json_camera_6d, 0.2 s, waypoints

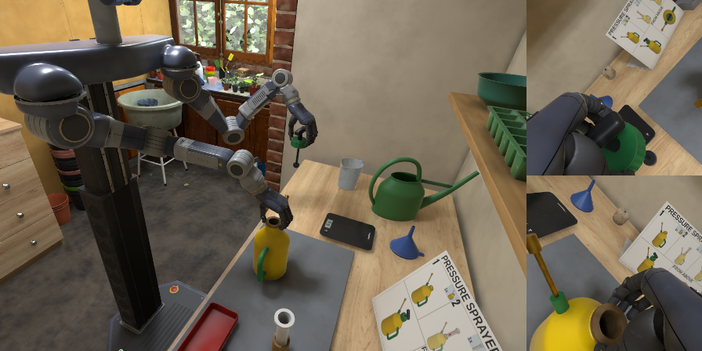R 37 150 954, -5 86 52, 98 13 -12, 46, tips 15 14 125, 21 76 126, 4 76 125, -12 72 122, -27 75 109. L 139 -136 1105, -5 86 51, -77 -36 53, 56, tips 15 -13 124, 22 -84 126, 4 -83 126, -13 -76 121, -28 -78 109. Base. Camera 855, 5 -86 -51
{"right": {"position": [0.037, 0.150, 0.954], "rotation": [0.172, -0.501, 0.848, 0.984, 0.133, -0.121], "gripper": 0.046, "thumb": [0.015, 0.014, 0.125], "index": [0.021, 0.076, 0.126], "middle": [0.004, 0.076, 0.125], "ring": [-0.012, 0.072, 0.122], "little": [-0.027, 0.075, 0.109]}, "left": {"position": [0.139, -0.136, 1.105], "rotation": [-0.640, 0.366, -0.676, -0.767, -0.364, 0.528], "gripper": 0.056, "thumb": [0.015, -0.013, 0.124], "index": [0.022, -0.084, 0.126], "middle": [0.004, -0.083, 0.126], "ring": [-0.013, -0.076, 0.121], "little": [-0.028, -0.078, 0.109]}, "base": [0.000, 0.000, 0.000]}

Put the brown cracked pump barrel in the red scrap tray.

{"right": {"position": [0.037, 0.145, 0.951], "rotation": [0.172, -0.501, 0.848, 0.984, 0.132, -0.121], "gripper": 0.029, "thumb": [0.019, 0.055, 0.112], "index": [0.020, 0.056, 0.121], "middle": [0.004, 0.066, 0.122], "ring": [-0.012, 0.072, 0.122], "little": [-0.027, 0.075, 0.109]}, "left": {"position": [0.138, -0.136, 1.105], "rotation": [-0.640, 0.366, -0.676, -0.767, -0.364, 0.528], "gripper": 0.041, "thumb": [0.020, -0.049, 0.115], "index": [0.020, -0.060, 0.121], "middle": [0.005, -0.070, 0.123], "ring": [-0.013, -0.076, 0.121], "little": [-0.028, -0.078, 0.109]}, "base": [0.000, 0.000, 0.000]}
